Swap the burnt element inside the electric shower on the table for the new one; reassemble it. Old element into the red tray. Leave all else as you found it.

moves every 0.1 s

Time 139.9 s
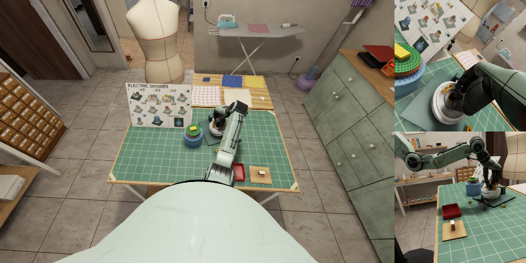C553 R535690410500600500467501595030t519532649i531581650m508580650r487549580e521643303

hold
hold
hold
Rt500502500i500498500m500498500
Rt500505500i500494500m500495500
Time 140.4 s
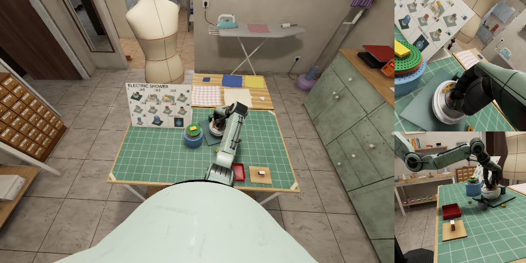C553 R535691411500600500467500595028t519533649i531580650m508579650r487549580e521643303

Rt500505500m500495500
Rt500505500i500494500m500494500
Rt500504500i500494500m500494500
Rt500504500i500494500m500494500
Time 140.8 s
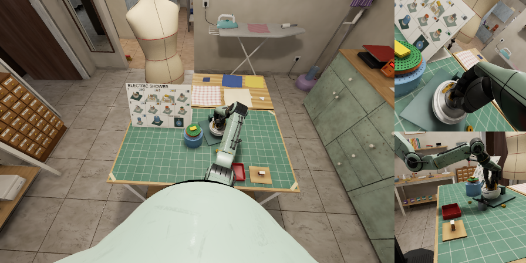C553 R535691411500600500467500595015t520538649i531572650m508572650r487549580e521643303

Rt500504500i500494500m500494500
Rt500501499i500498499m500499499
Rt501508498i499496499m500497498r500500499
Rt501515495i498494497m500494496r500500496
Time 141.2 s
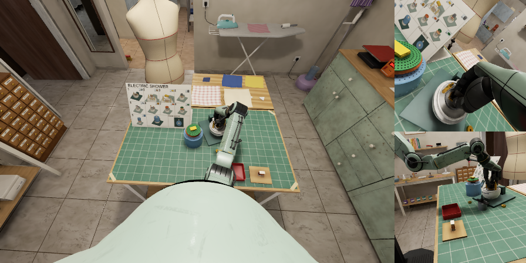C553 R535691411500600500467500595012t520539649i531570650m508570650r487549579e521643303

R500497500t502519494i498492497m500492496
R500486500r500500496
R500472500i499491497m499492497r500500497
R500462499r500500497
